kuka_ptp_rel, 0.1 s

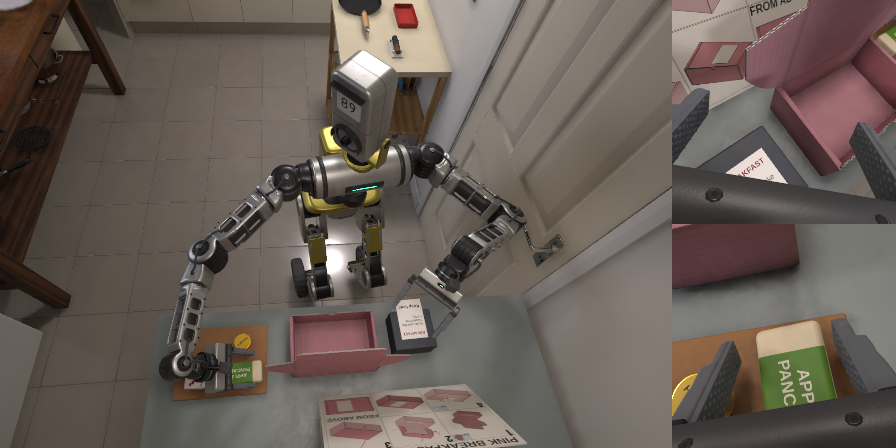R joints 72 59 -61 47 -61 98 -93, 505 -413 910, 8 70 -71, 99 -12 0, 72. L joints 83 37 -60 106 80 -65 14, 510 22 1071, 47 -65 -61, -81 -59 0, 110. Torso joints 333. Base. Camera 724 -302 2018, -47 18 -86, 24 97 6

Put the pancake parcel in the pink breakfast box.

R: PTP_REL {A1 -0.58, A2 -0.26, A3 -0.03, A4 -0.06, A5 0.03, A6 -0.58, A7 -0.30}
